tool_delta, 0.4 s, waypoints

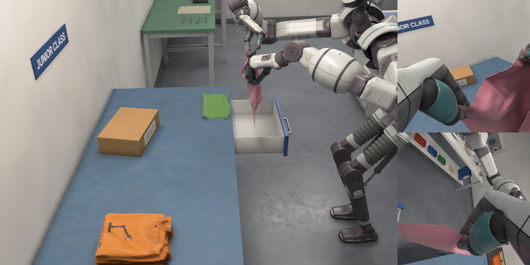R 207 719 1923, -27 86 -43, 82 -3 -58, 0, tips 20 50 154, 25 65 155, 7 60 154. L 212 764 1730, -16 90 40, 96 23 -14, 0, tips 19 -47 154, 26 -62 155, 5 -60 154. Base. Camera 1892, -2 51 86, 100 4 0

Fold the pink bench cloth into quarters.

R507495517500492491500t504529488i503480491m500493496 L466488466506485489500t505472489i503519492m501508495 B500500500
